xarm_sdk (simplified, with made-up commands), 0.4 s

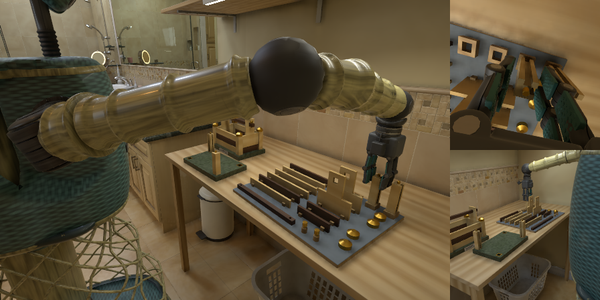R 932 -336 112, 0 0 -100, 27 -96 0, 38. Base. Camera 283 -859 491, 27 89 -36, 95 -30 -3
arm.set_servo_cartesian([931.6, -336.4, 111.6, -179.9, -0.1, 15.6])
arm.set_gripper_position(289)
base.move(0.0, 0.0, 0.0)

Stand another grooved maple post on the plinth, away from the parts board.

arm.set_servo_cartesian([931.7, -337.1, 112.0, -180.0, -0.1, 15.6])
arm.set_gripper_position(2)
base.move(0.1, 0.0, 0.0)
